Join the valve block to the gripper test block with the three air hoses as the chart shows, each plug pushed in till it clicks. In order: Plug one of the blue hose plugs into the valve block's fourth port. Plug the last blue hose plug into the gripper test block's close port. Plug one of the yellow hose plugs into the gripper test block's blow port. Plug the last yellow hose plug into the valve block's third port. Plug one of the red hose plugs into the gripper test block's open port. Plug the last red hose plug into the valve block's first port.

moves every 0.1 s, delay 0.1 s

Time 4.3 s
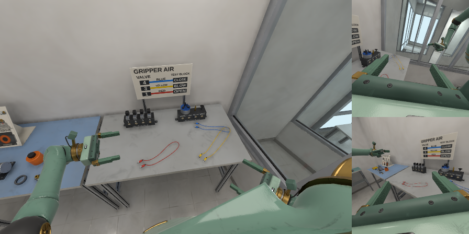C547 R562638305422507562562495578110e631567265 L443626329596508529529501404110e421600252

hold
R500501500 L500501500
R500504500e500504502 L500504500e497504499
R500509500e500509504 L500509500e496510498
R500514500e500513505 L500514499e496515497
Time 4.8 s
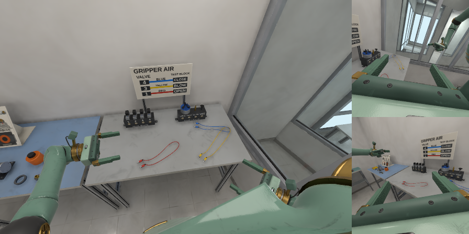C547 R562638305422507562562495578110e631567266 L443626329596508528528501404110e420600251

R500517499e500517504 L499517500e496518498
R500521500e499521502 L500521500e496520499
R500525500e498525501 L500525500e497519501
R500526499e498525500 L500526500e498518502
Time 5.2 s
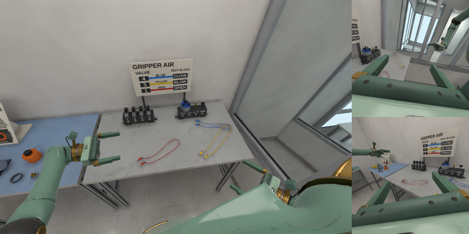C547 R563639305422507562562495578110e630567267 L443627329596508528528501404110e418599251

R500522500e499522501 L499523500e498520500
R500522500e500521502 L500522499e498521499
R500520500e500520502 L500520499e498521498
R500520499e500520502 L500520500e498520499
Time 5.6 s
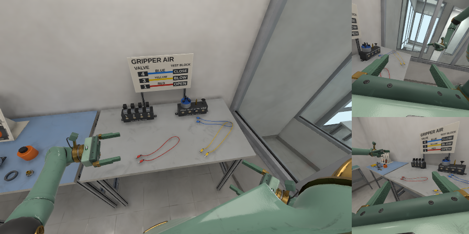C547 R563640305422506562562495578110e630568267 L443628329596508528528501404110e417599251

R500519499e500519502 L500520500e499521499
R500520500e500520502 L500520500e499521499
R500520500e500520502 L500520499e499521498
R500521500e499521501 L500521499e499520499
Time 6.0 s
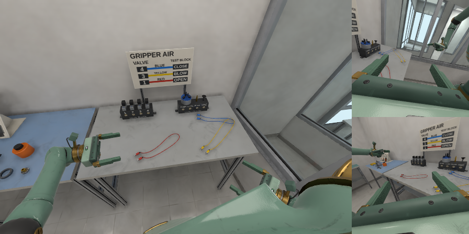C547 R563639305422507562562495578110e630567267 L443628329596507528528501404110e417598251

R500520500e500520501 L500520500e498520500
R500519500e500519502 L499519500e498521499
R500520500e500520502 L499520500e498522499
R500521500e500521502 L500521500e499522499
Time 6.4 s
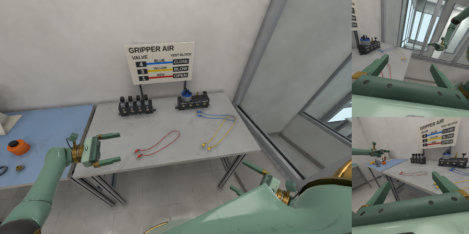C547 R563639304422507562562495578110e630568268 L443628329596507528528501404110e416599250

R500521499e499521502 L500521500e499522499
R500521500e500520502 L500521499e498522499
R500520500e500520502 L500521499e498522498
R500520499e500520502 L500521500e498522499
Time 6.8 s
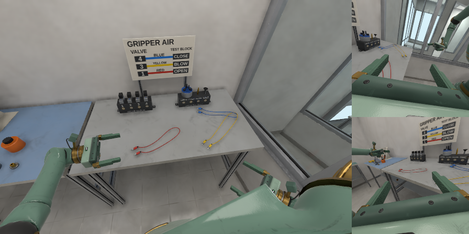C547 R563639304422507562562495578110e630568268 L443628328596508528528501404110e416599249

R500521499e500521502 L500520500e498522499
R500520500e499520503 L500519500e498522498
R500520500e499520503 L500520500e497522498
R500520500e499520503 L500521500e497522498
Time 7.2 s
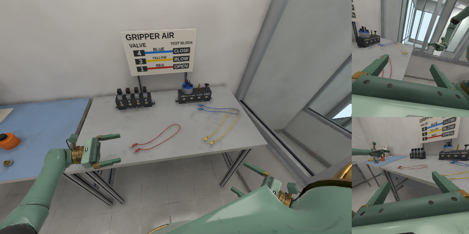C547 R563639303422507562562495578110e630567268 L444628327596508528528501404110e415600247

R500519500e500519504 L500519500e496523497
R500515500e501515506 L500514499e495524495
R500510500e501510505 L500510499e496517496
Re500505503 Le497507498
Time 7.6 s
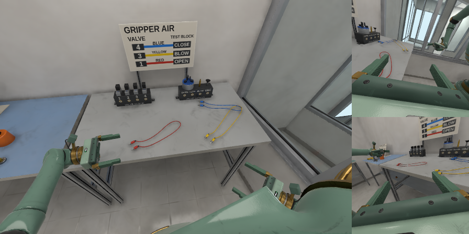C547 R564638302422507562562495578110e631565269 L444626326596508528528501404110e414600245

R500501499
hold
hold
hold
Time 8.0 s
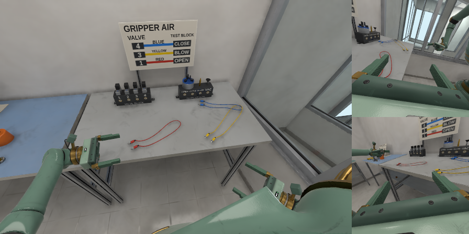C547 R564637302422507562562495578110e631565269 L444626326596508528528501404110e414601244

R499500500501499499500
R496500498503497497500
R490499495507492494500
R484499490513487490500e499498508
R479500486520481485500e498497512
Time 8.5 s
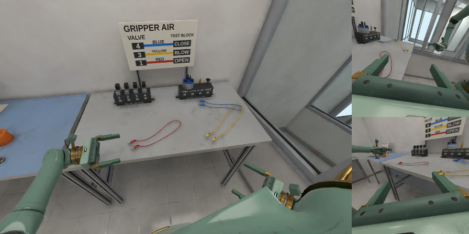C547 R562637301419507558557488581110e631565270 L444626326596508528528501404110e414601244

R478501481526476481500e499493514
R480502477533471478500e499490515
R484505473541466477500e498489517
R491509472548462476500e498487517
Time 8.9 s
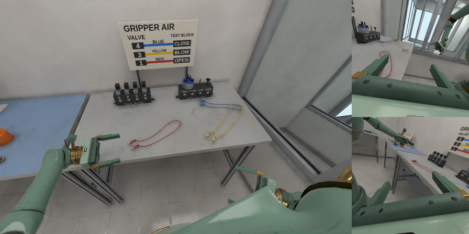C547 R552638291405515527512438577110e630561277 L444626326596508528528501404110e414600244

R502514473555459477500e499483516
R513518478561455478500e500479514
R523521486565451479500e501476511
R533522497567448481500e501475509
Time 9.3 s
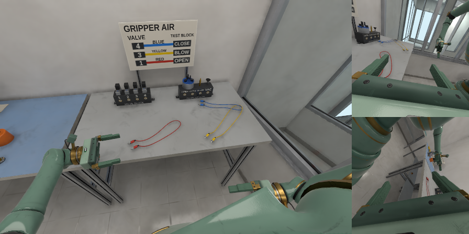C547 R554644281409540490460409493110e630553283 L444626326596507528528501404110e414601244

R540521510569445482500
R544517522569443483500
R545510532566442483500
R542502541563443482500e505477491
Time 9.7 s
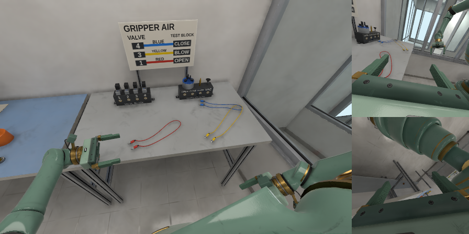C547 R571653287436576487495479402110e631542284 L444626326596507528528501404110e414601244

R536494547561444481500e506481485
R529486549558447480500
R523479546553451479500
R516474543549456478500e505489481
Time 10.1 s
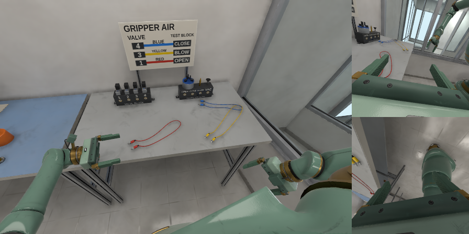C547 R585649307457588521571547448110e633535276 L444626326596507528528501404110e414601244

R509471538545462478500e505493480
R503470531540468480500e504496482
R500470525535473482500e503498484
R497473519530478484500e503500485
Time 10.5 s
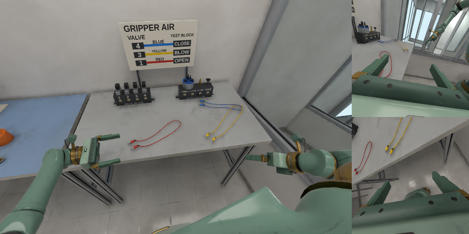C547 R588639322462577551592534517110e635532270 L444626326596507528528501404110e414601244

R496477514524484487500e502501489
R497483509517489491500e501502492 L500500500
R498489505511493494500
R499495502
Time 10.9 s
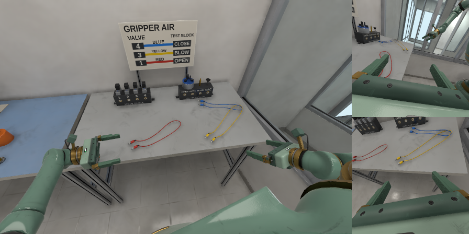C547 R587628329460562567587502550110e636532265 L444626326596507528528501404110e414600245

hold
R500500500
hold
hold
B502498503
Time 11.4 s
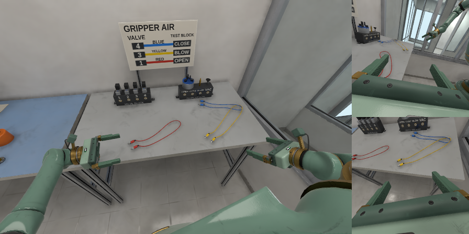C547 R587628329460561568586500551110e636532265 L444626326596507528528501404110e414600245

B505493508
B510488516
B515482523
B520477530
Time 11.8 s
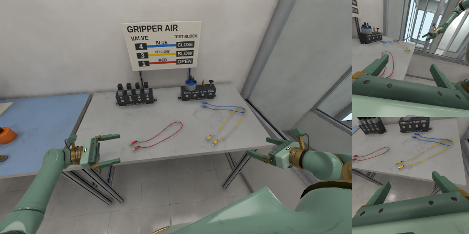C546 R587627329460561568586500551110e636532265 L444626326596507528528501404110e414600245

B524472537
B528468542
B531465546
B533463549
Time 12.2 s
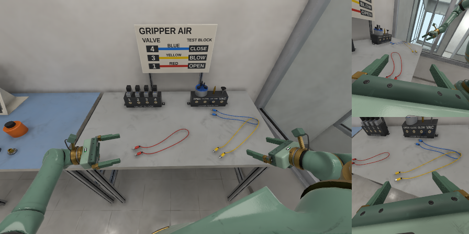C547 R587628329460561568586500551110e636532265 L444626326596507528528501404110e414600245

B535461552
B535461553
B535461552
B534462550
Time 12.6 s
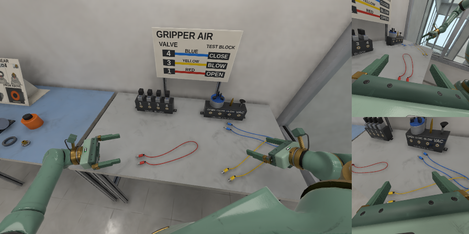C547 R587628329460561568586500551110e635532259 L444626326596508528528501404110e412600244

B532464547
B529467544
B525470539
B522474533
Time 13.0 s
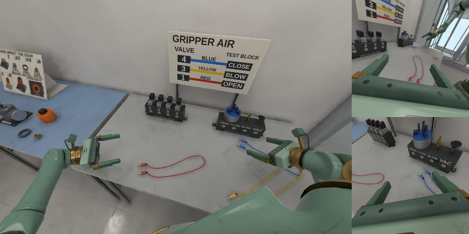C547 R587628329460561568586500551110e636532264 L444626326596508528528501404110e413600244

B517480526
B512486519
B508491511
hold
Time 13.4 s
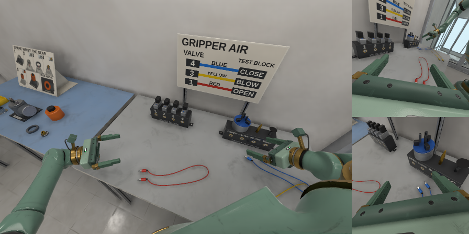C547 R587628329460561568586500551110e636532264 L444626326596508528528501404110e414600244

hold
hold
hold
hold
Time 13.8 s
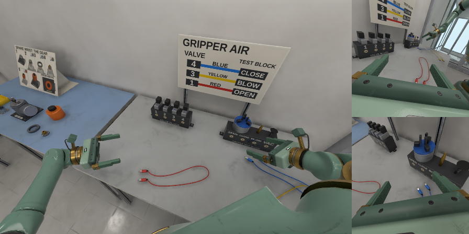C547 R587628329460561568586500551110e636532265 L444626326596507528528501404110e414600245

R502511501500495500469
R504523501500490500460
R505531502499486499460
R506535502499484499460
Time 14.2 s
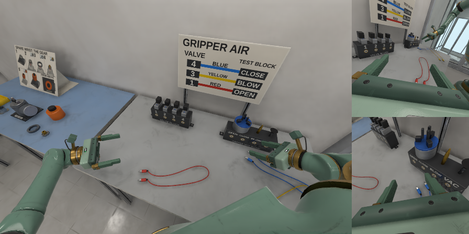C547 R588636330452561562579500561064e635537272 L444626326596508528528501404110e414600245

R506536501499484499463
R506534500499485499500
R505529500499487499500
R504522500499490499500
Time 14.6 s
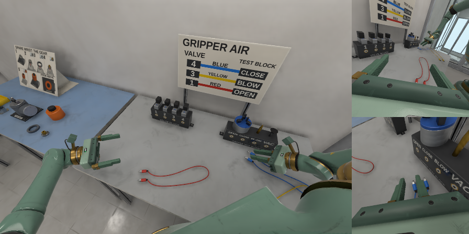C547 R591651330439562549563500578027e630547284 L444626326596508528528501404110e414600244

R502512500499495499500
hold
R500500499500500500500
hold
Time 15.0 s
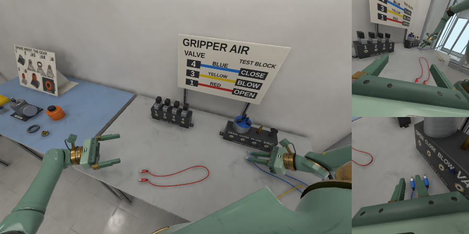C547 R591654330437563546559500581027e629549287 L444626326596508528528501404110e414600245

hold
hold
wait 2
R500501501
R500504501
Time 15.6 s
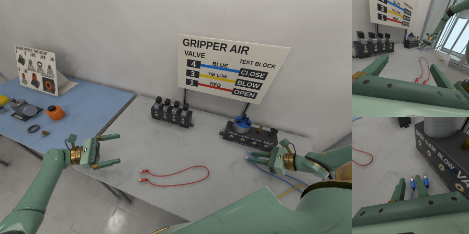C547 R591654330437563546559500581027e629549287 L444626326596507528528501404110e414600245

R500505501
R500505500
R500504500
R500504500
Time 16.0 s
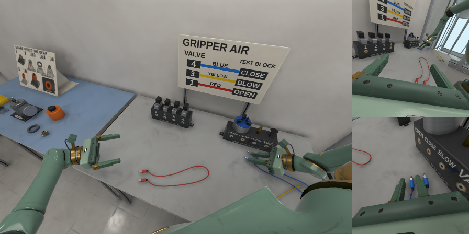C547 R591656330437563546559500581027e628551288 L444626326596508528528501404110e414600245

R500505501
R499505501
R500505500
R500505500500501499500
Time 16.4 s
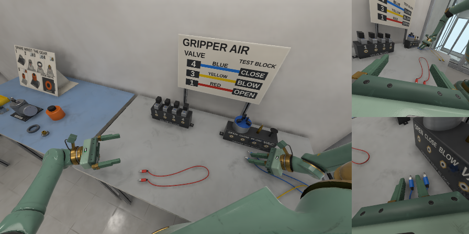C547 R591659331437563546559500581027e626553290 L444626326596508528528501404110e414600245

R500505500
R499504500
R500504500
R500505500
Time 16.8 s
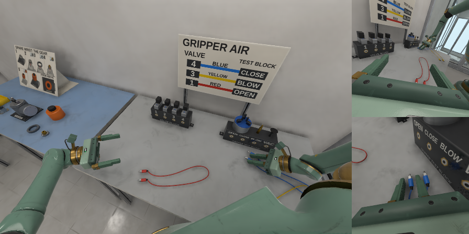C547 R591661331438563546560500580027e625555291 L444626326596508528528501404110e414600245

R500506500
R500505500
R500500500
hold
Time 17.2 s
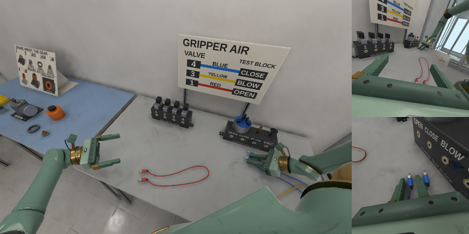C546 R591662331438563547560500580027e625556292 L444626326596507528528501404110e414600245

hold
hold
hold
hold
R500500500500500500473
